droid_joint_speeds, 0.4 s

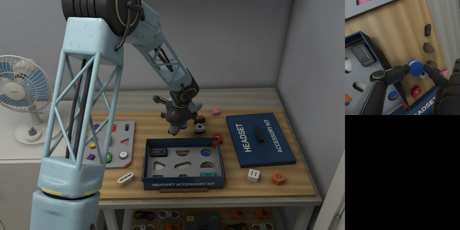R joints 27 35 -11 111 47 24 -36, 653 -360 93, 34 -1 -94, 71 -65 26, 34, tips 0 8 167, 30 126 155, 0 65 178, -30 126 155. Torso joints 534. Base. Camera -302 -151 943, 77 -15 -63, -22 -98 -3

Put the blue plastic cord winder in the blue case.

[-0.55, -0.03, -0.62, 0.16, 0.07, -0.17, 1.23, 0.88, 0.000, 0.000, 0.000, 0.000, 0.000, 0.000, 0.000, 0.000, 0.000, 0.000, 0.000, 0.000, 0.000, 0.000, 0.000, 0.000]
